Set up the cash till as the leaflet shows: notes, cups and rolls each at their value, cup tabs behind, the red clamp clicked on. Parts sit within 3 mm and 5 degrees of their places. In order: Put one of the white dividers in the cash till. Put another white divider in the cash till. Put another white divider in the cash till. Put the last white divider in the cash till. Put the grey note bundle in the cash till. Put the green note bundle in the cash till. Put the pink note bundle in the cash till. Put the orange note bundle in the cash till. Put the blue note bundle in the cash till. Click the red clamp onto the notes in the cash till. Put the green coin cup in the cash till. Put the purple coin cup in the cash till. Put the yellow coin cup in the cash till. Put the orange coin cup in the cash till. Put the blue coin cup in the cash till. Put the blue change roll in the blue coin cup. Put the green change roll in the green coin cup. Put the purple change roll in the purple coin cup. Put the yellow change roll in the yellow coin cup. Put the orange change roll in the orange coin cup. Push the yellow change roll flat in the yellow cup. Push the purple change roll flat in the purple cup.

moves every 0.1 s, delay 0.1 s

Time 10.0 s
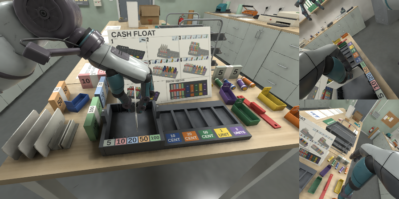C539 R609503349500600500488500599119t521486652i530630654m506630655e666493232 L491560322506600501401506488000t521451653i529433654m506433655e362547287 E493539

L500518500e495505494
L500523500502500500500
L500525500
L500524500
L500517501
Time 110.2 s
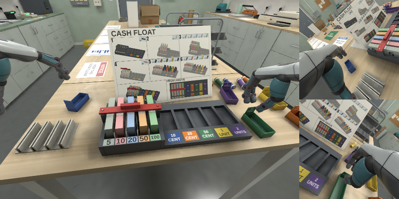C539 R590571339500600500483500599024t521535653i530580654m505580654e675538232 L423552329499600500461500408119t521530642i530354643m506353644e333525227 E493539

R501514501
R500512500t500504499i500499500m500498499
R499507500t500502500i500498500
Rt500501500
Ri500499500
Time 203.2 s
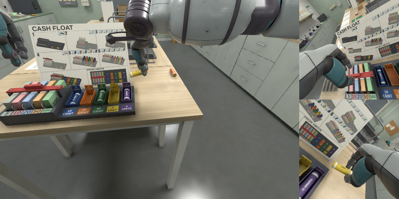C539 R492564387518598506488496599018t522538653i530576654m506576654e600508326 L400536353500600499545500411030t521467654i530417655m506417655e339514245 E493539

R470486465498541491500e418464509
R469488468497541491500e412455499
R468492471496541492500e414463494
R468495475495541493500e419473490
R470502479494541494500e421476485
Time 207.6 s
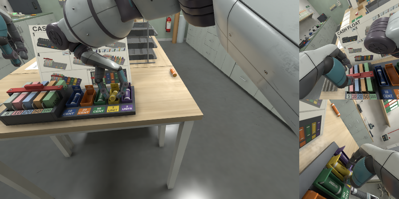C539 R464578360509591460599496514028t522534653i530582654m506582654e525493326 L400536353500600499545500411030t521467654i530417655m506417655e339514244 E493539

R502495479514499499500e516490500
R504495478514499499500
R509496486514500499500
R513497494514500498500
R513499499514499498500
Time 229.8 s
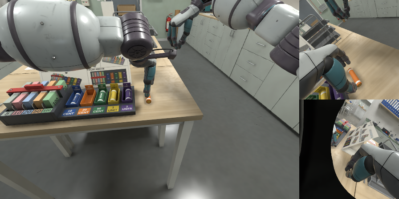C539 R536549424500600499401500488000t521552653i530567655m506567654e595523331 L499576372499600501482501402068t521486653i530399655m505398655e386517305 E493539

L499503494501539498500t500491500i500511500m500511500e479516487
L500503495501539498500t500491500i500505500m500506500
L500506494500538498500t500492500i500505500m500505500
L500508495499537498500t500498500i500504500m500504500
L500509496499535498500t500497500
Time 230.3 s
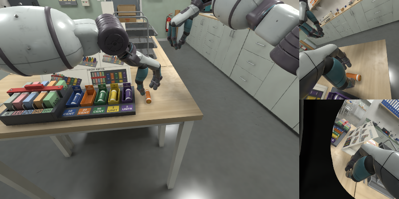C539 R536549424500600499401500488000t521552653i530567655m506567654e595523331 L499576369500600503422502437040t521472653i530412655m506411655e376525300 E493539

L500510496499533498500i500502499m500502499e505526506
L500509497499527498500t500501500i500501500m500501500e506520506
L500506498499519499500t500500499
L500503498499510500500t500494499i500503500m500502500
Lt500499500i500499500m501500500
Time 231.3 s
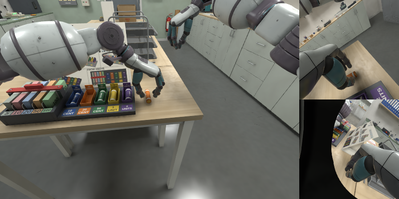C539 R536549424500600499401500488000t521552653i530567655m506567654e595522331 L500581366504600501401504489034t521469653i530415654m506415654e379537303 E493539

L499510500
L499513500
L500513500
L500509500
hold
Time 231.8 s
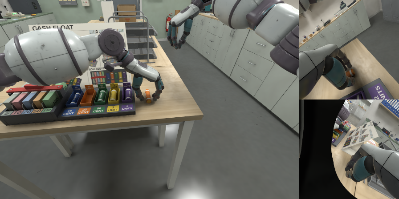C539 R536549424500600499401500488000t521552653i530567655m506567654e595522331 L499586366504600501401504489034t521469653i530415654m506415654e379540302 E493539

hold
Lm500501500
Lt500496500i500504500m500504500
Lm500505500
Lt500496500i500505500m500505500
Lt500497500i500505500m500505500
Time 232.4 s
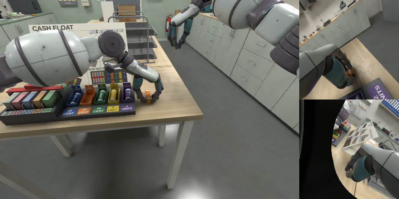C539 R536549424500600499401500488000t521552653i530567655m506567654e595522331 L499586366504600501401504489026t521466653i530419654m506419654e379541302 E493539

Lt500497500i500505500m500505500
Lt500497500i500505500m500505500
Lt500501500i500501500m500501500
Lt501491498i500505498m500503498
Lt502482495i500510496m500505497
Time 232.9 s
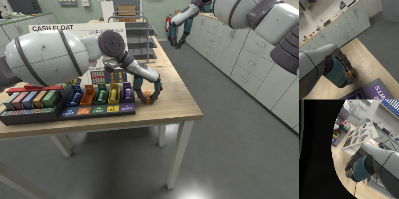C539 R536549424500600499401500488000t521552653i530567655m506567654e595522331 L499586366504600501401504489021t521464653i530424655m506423655e379541302 E493539

Lt502477493i499513495m500507497
L499497500499500500500
L497492500t502478493i499514495m501508497
L492482499498500500500e496490497
L484472498496500500500e492486494
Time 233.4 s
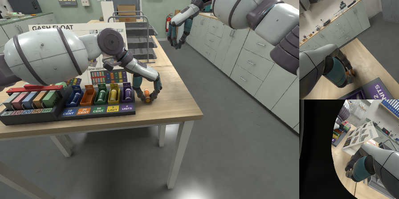C539 R536549424500600499401500488000t521552653i530567655m506567654e595522331 L498584366504600500401504489017t521462653i529425654m506424654e379540302 E493539

L475463498494500499500e490486492
L466459497492500499500e488487490
L458462497490500499500e485489487
L453469496488500499500e485493487
L447480495486499499500e484498486
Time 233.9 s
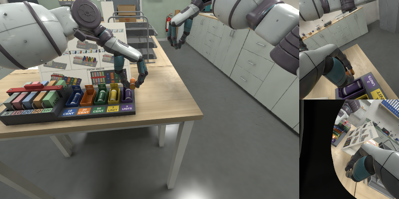C539 R536549424500600499401500488000t521552653i530567655m506567654e595522331 L481566364506599486401504488017t521462653i529425654m506424654e373534298 E493539

L443490495485499499500e483502484
L441500495485500499500e483505483
L441506495485500499500e486508486
L444511495485500499500e487510486
L451512496487500499500e490508489
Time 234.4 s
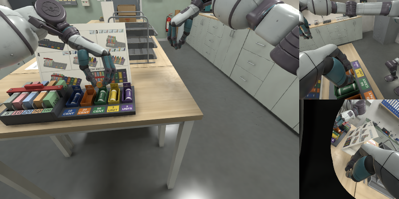C539 R536549424500600499401500488000t521552653i530567655m506567654e595523331 L451563360510592461401504486017t521462653i529425654m506424654e363536289 E493539

L462511497490500500500e494507493
L475508497493501500500e497505496
L487503498496501500500
L495502499
hold
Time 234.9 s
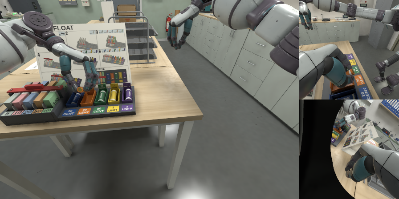C539 R536549424500600499401500488000t521552653i530567655m506567654e595523331 L437567358511585449401504486017t521462653i529425654m506424654e360539285 E493539

L500500501500500501500
hold
L501502500501500501500
L501507501503500501500
L501513501505500501500
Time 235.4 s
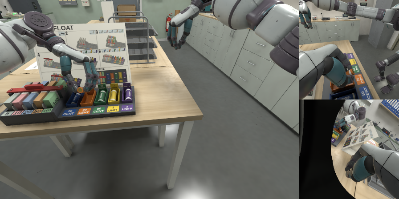C539 R536549424500600499401500488000t521552653i530567655m506567654e595523331 L437568358510586450401503486017t521462653i529425654m506424654e360539285 E493539

L501518501505500500500
L500517501
L500512501
L500506500
hold
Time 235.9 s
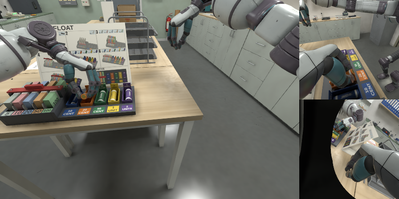C539 R536549424500600499401500488000t521552653i530567655m506567654e595523331 L437576359510588454401504486017t521462653i529425654m506424654e359543284 E493539

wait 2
L500500500
Lt501486496i500509497m500505498
Lt500497499i500502499m500501499
Lt500501500i500499500m500499500
hold
L500500500i500499500m500499500
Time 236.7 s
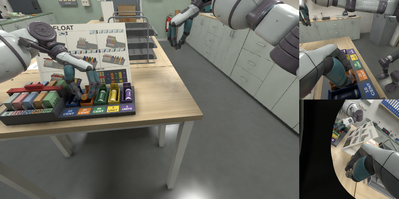C539 R536549424500600499401500488000t521552653i530567655m506567654e595523331 L437576359510588454401504486020t521463653i529424654m506423654e359543284 E493539

Lt500501500i500499500m500499500e499496499
Lt500502500i500498500m500497500
Li500497500m500496500
Lt500501500i500497500
hold
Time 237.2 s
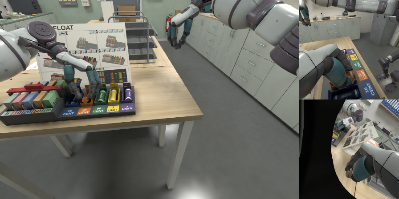C539 R536549424500600499401500488000t521552653i530567655m506567654e595522331 L437576359510588454401504486025t521465653i529421654m506420654e359542283 E493539

L500500497502500500500i501498500
L501499490508499500500
L501497482514499499500
L502496477517499499500
L505497478517500498500
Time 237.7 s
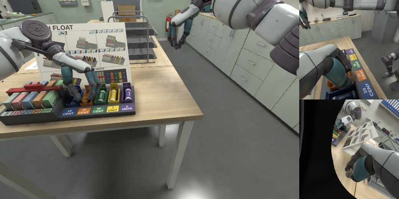C539 R536549424500600499401499488000t521552653i530567655m506567654e595522331 L437576355510593464401505486027t521466653i530418654m506418654e354542277 E493539

L511498486516500498500
L514499494516499498500e488498480
L512499499516499498500
L507500501514500498500
L502502504508500499500
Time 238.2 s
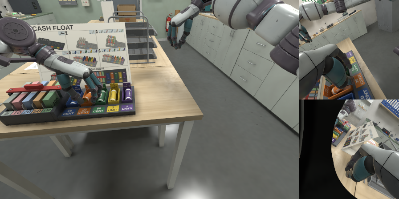C539 R536549424500600499401499488000t521552653i530567655m506567654e595522331 L442575350512599494401511487027t521466653i530418654m506418654e345542264 E493539

L499503507
L499503508
L500503507
hold
hold
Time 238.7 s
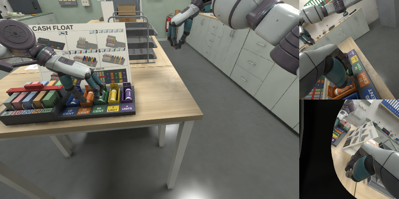C539 R536549424500600499401500488000t521552653i530567655m506567654e595522331 L443576353513599501402513488027t521466653i530418654m506418654e345543264 E493539

hold
hold
L503495502500501500500
L508490504500504499500
L521486509501509499500
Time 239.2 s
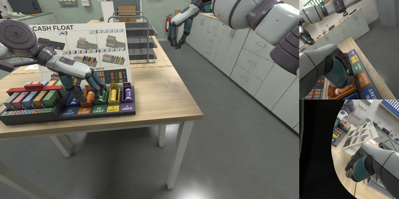C539 R536549424500600499401500488000t521552653i530567655m506567654e595522331 L443576354513599501402513489027t521466653i530418654m506418654e346543265 E493539

L533486514500514499500e524497538
L542493518500518498500e533499547
L544502519500519498500e537504547
L535509514500514499500e531506536
L521509508500509499500
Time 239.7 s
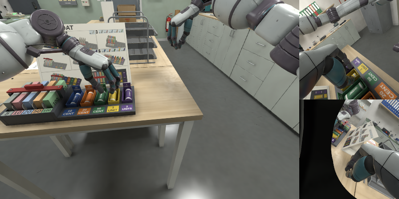C539 R536549424500600499401500488000t521552653i530567655m506567654e595522331 L461572361516599498403517515027t521466653i530418654m506418654e360543285 E493539

L509505503
hold
hold
hold
L500503501
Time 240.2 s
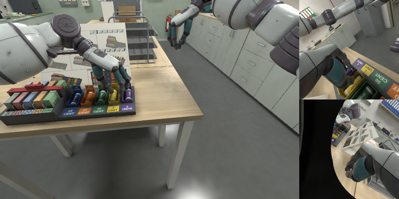C539 R536549424500600499401500488000t521552653i530567655m506567654e595523331 L467574363517598496404518523027t521466653i530418654m506418654e365545290 E493539

L500505502500500501500
L500507501
L500508500
L501507500
L503503500
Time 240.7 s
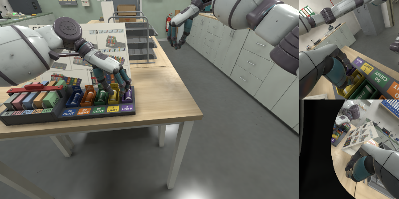C539 R536549424500600499401500488000t521552653i530567655m506567654e595523331 L467577364516599496404517523027t521466653i530418654m506418654e365546291 E493539

L505501501
L505501501t500501501
L505502501
L505501500
L503498500
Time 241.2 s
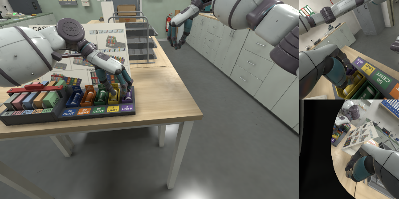C539 R536549424500600499401500488000t521552653i530567655m506567654e595523331 L469577364516599496404516523026t521464653i530418654m506418654e366547292 E493539

L501495500t500503500
L500492500e500494501
L501492500t501500500e500494501
L501495500t500499500e500498500
Lt500499500e500499500
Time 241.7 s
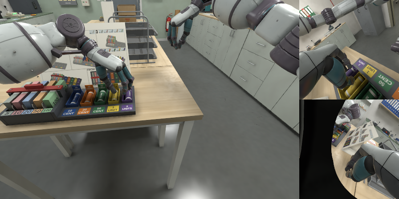C539 R536549424500600499401500488000t521552653i530567655m506567654e595522331 L470574364516599496404517523028t521467653i530418654m506418654e367545292 E493539

hold
hold
L506496500
L515494501
L525495502
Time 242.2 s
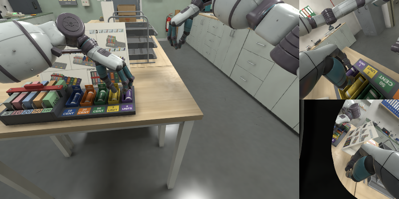C539 R536549424500600499401500488000t521552653i530567655m506567654e595522331 L471573364516599496404517523028t521466653i530418654m506418654e367544293 E493539

L530498502e515499513
L527502502500500499500e513499511
L519504501e509500508
L510504500
hold
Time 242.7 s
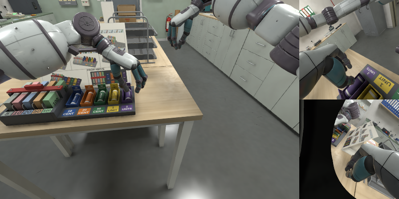C539 R536549424500600499401500488000t521552653i530567655m506567654e595523331 L483573365517599496404517523028t521466653i530418654m506418654e374544299 E493539

hold
hold
L499502500
L499505501
L499507501
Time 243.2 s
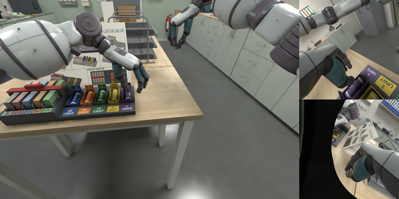C539 R536549424500600499401500488000t521552653i530567655m506567654e595522331 L484573365517598496404517523028t521466653i530418654m506418654e374544299 E493539

L500508500
L499506500
L498503499
L496502499
L495502500
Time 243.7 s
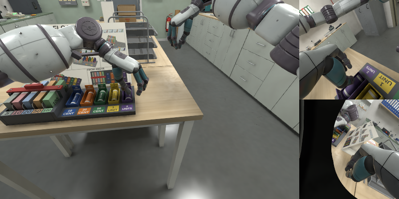C539 R536549424500600499401500488000t521552653i530567655m506567654e595522331 L484576365517598496404517523026t521465653i530418654m506418654e374546299 E493539

L495502500t501502500
L496501499
L498498499
L499494500
L500492500
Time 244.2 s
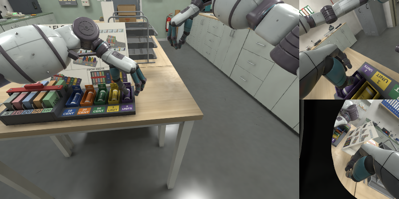C539 R536549424500600499401500488000t521552653i530567655m506567654e595522331 L482576365517598496404517523028t521466653i530418654m506418654e373546297 E493539

L500492500
Le501494501
Lt500499500
hold
hold
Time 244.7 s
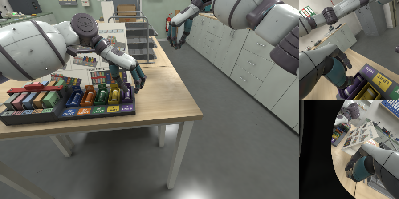C539 R536549424500600499401500488000t521552653i530567655m506567654e595523331 L481574365517598496404517523028t521466653i530418654m506418654e373544298 E493539

L494495496500496501500
L485489491500490501500
L472481483501481502500
L461475476500474503500e454478451
L454469471500469504500e451472441
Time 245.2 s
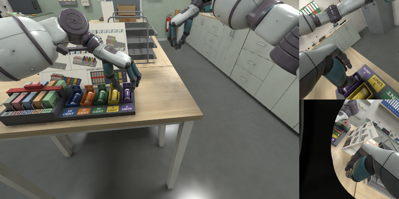C539 R536549424500600499401499488000t521552653i530567655m506567654e595523331 L475569361515599499401515508027t522466653i530418654m506418654e364541290 E493539

L451467469499466504500e454472435
L450468469498465504500e460476434
L450467470498465503500e468479437
L450469470497466503500e475484441
L450468471497466504500e481485447
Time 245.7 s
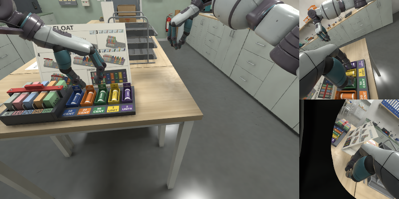C539 R536549424500600499401499488000t521552653i530567655m506567654e595523331 L449552346506600504415508448027t522466653i530418654m506418654e342527257 E493539

L453469473497467504500
L458472476497471503500
L468479482497478502500
L479487489497486502500
L491495496498493501500
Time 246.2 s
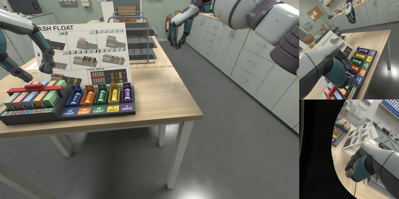C539 R536549424500600499401499488000t521552653i530567655m506567654e595523332 L425537332501600502455502411027t522466653i530418654m506418654e335523234 E493539

L498498500
hold
L500500500
Lt500503500i500498500m500497500
Rt501493501i500506500m500508501 Lt500506500i500494500m500494500
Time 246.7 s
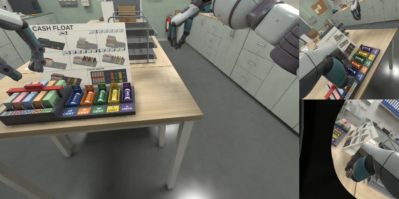C539 R536549424500600499401500488000t521552653i530567655m506567654e595522331 L422536330500600500461500408027t522466653i530418654m506418654e335522233 E493539

Rt500477502i500515501m500516501 Lt500509500i500491500m500491500
Rt501470501i500526501m500529501 Lt500511500i500489500m500490500
Rt500474500i500522500m500522500 Lt500511500i500489500m500489500
Rt500485499i500516499m500515499 Lm500493500
Rm500505499
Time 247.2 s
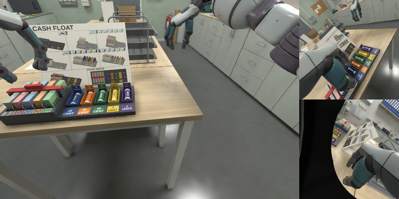C539 R536549424500600499401500488048t522524654i530591655m506593655e595522331 L422536330500600500461500408053t521478653i530405654m506405654e335522233 E493539

hold
hold
hold
hold
hold
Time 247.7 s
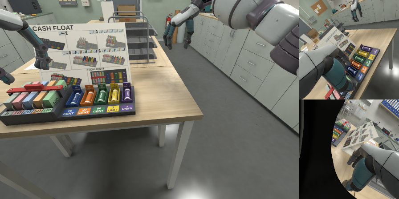C539 R536549424500600499401500488060t521518653i530598655m506598654e595522331 L422536330500600500461500408060t521482653i530402654m506402654e335522233 E493539

hold
hold
hold
hold
hold
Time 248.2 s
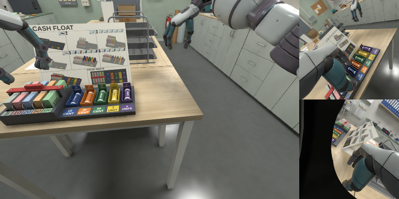C539 R536549424500600499401500488060t521518653i530598655m506598654e595522331 L422536330500600500461500408060t521482653i530402654m506402654e335522233 E493539

done
